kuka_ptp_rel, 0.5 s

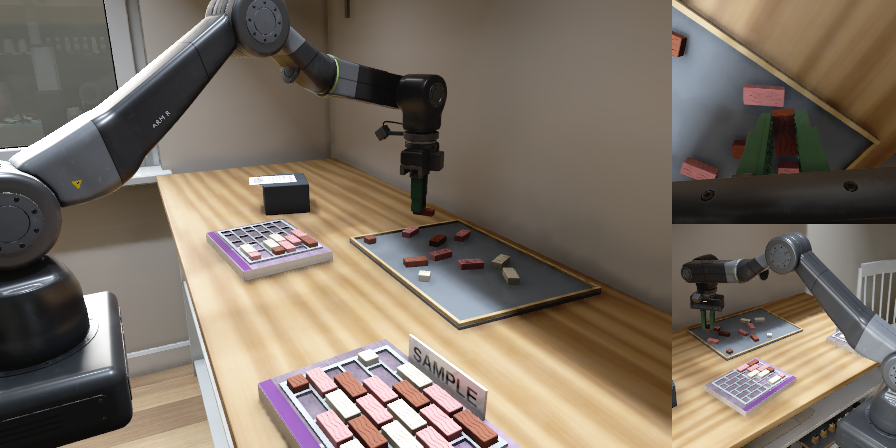R joints -15 65 37 0 78 -112, 767 124 69, 0 0 -100, 80 60 0, 17. Torso joints 394. Base. Camera 191 -702 370, 40 86 -32, 90 -43 -2

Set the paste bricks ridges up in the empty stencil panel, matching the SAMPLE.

PTP_REL {A1 -4.51, A2 -13.95, A3 27.85, A4 -0.35, A5 -13.86, A6 14.87}
GRIP(0.3)
